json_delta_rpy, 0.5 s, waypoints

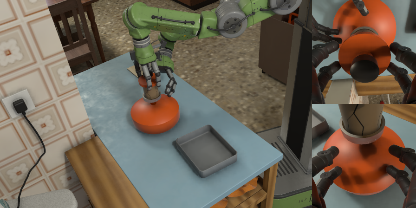R 620 17 101, 45 71 -54, 84 -54 -1, 75, tips 18 -45 147, 18 45 147, -18 45 147, -18 -46 147. L 652 66 202, 0 0 -100, -19 98 0, 76, tips 19 46 147, 18 -46 147, -18 -46 147, -18 46 147. Base. Camera 762 1087 900, -9 -78 -62, -96 23 -14

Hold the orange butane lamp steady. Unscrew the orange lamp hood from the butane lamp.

{"right": {"position": {"x": -0.2, "y": 2.0, "z": -3.6}, "rotation": {"roll": -0.2, "pitch": -0.3, "yaw": -0.3}, "grip": 0.60, "thumb": {"thumb_x": 0.0, "thumb_y": -0.9, "thumb_z": 0.3}, "index": {"index_x": 0.0, "index_y": 0.5, "index_z": 0.3}, "middle": {"middle_x": 0.0, "middle_y": -0.1, "middle_z": 0.1}, "ring": {"ring_x": 0.0, "ring_y": 0.0, "ring_z": 0.4}}, "left": {"position": {"x": 1.0, "y": 1.1, "z": -0.4}, "rotation": {"roll": 0.0, "pitch": 0.1, "yaw": -65.2}, "grip": 0.61, "thumb": {"thumb_x": 0.0, "thumb_y": -0.5, "thumb_z": 0.0}, "index": {"index_x": 0.0, "index_y": -0.5, "index_z": 0.0}, "middle": {"middle_x": 0.0, "middle_y": -0.7, "middle_z": 0.0}, "ring": {"ring_x": 0.0, "ring_y": 0.8, "ring_z": 0.0}}, "base": {"forward": 0.1, "left": 0.1, "turn_left": 0.0}}
